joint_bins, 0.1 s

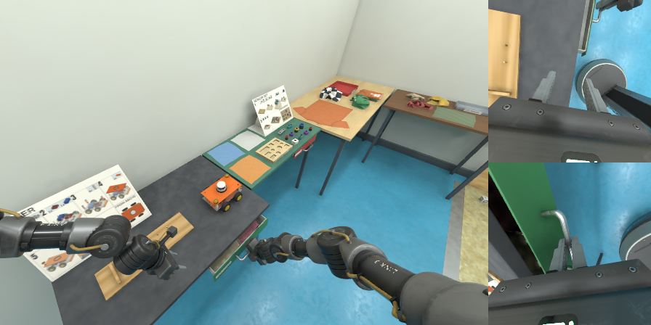R joints 43 7 -112 45 -8 -11 -11, 515 -65 710, 36 35 -87, -64 -59 -50, 10. L joints 70 44 -114 118 -38 -35 96, 406 201 940, 22 -27 -94, -78 -62 0, 50. Torso joints 937. Base. Head -5 42. Camera 133 -8 1640, 74 -6 -67, -9 -100 0

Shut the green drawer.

128 124 129 121 127 132 128 0 128 128 128 128 128 128 128 116 128 128 128 128 128 128
